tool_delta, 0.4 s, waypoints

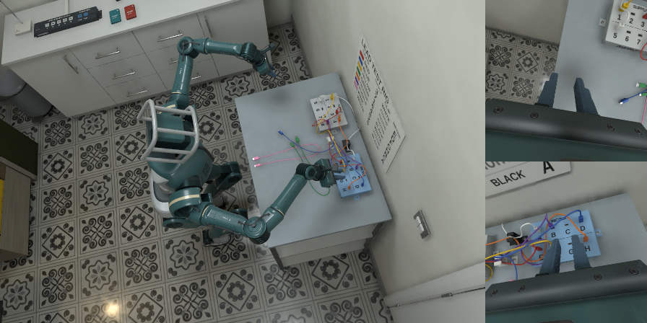R 172 1567 584, 71 68 16, 20 2 -98, 20. L -97 1524 1109, 43 90 8, 20 0 -98, 29. Base. Camera 1699, -15 91 39, 99 16 0

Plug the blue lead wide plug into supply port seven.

R449391460494469534500 B500500500
